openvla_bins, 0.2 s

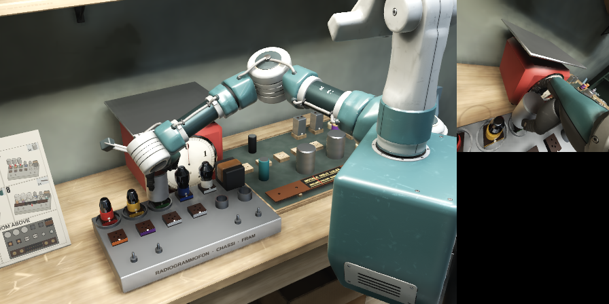R -186 63 1209, -12 69 71, 21 -68 70, 53, tips 15 12 124, 24 81 125, 6 80 125, -10 42 56, -22 41 51. Base. Camera 779, -3 -87 -49

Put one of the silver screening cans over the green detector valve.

128 130 128 128 128 128 102 128 128 128 128 128 128 128 128 128 128 128 128 128 128 128 128 128 128
